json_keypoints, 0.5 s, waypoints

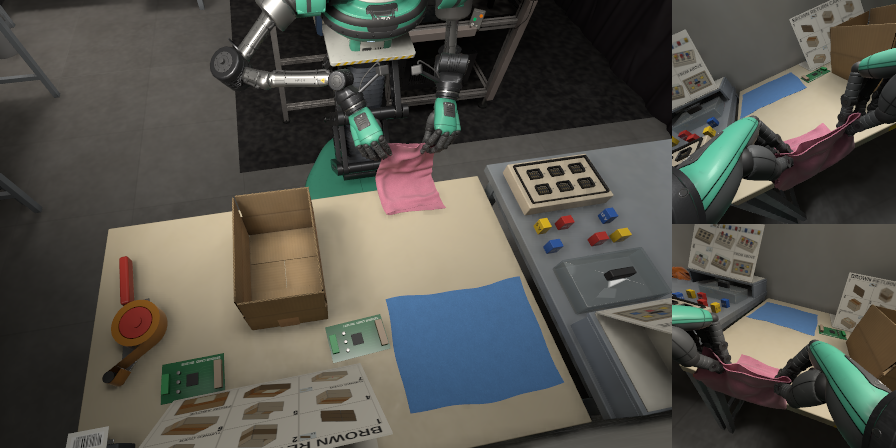R 459 -52 933, 12 48 -87, 99 -1 13, 0, tips 16 40 124, 21 51 126, 6 49 125, -13 47 122, -27 49 110. L 457 61 925, 11 -30 -95, -99 2 -12, 0, tips 16 -44 124, 22 -53 127, 2 -47 125, -13 -47 122, -27 -49 109. Base. Camera 1118 -307 1711, -50 9 -86, 17 99 0
{"right": {"points": [444.3, -110.0, 1037.0, 448.6, -52.4, 931.3, 468.5, -52.6, 933.9], "thumb": [15.6, 39.9, 124.3], "index": [21.5, 51.2, 125.9], "middle": [5.9, 48.6, 125.4], "ring": [-12.6, 47.0, 122.0], "little": [-27.2, 48.8, 109.6]}, "left": {"points": [443.8, 97.2, 1038.3, 446.7, 60.8, 923.6, 466.5, 60.5, 925.9], "thumb": [16.0, -43.5, 124.2], "index": [22.4, -53.4, 126.6], "middle": [2.4, -46.7, 124.8], "ring": [-12.5, -47.3, 121.8], "little": [-27.4, -48.7, 109.2]}, "base": [0.0, 0.0, 0.000]}

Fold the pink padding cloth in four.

{"right": {"points": [473.7, -111.3, 1012.7, 463.4, -53.1, 907.7, 483.4, -53.4, 907.5], "thumb": [20.9, 79.5, 101.2], "index": [18.4, 26.7, 113.7], "middle": [4.7, 37.5, 119.1], "ring": [-12.6, 47.4, 121.9], "little": [-27.3, 49.5, 109.5]}, "left": {"points": [473.4, 97.3, 1013.0, 460.7, 60.5, 899.0, 481.3, 60.4, 898.6], "thumb": [20.8, -81.4, 101.4], "index": [18.2, -26.7, 113.7], "middle": [5.5, -36.5, 118.9], "little": [-27.4, -49.4, 109.2]}}
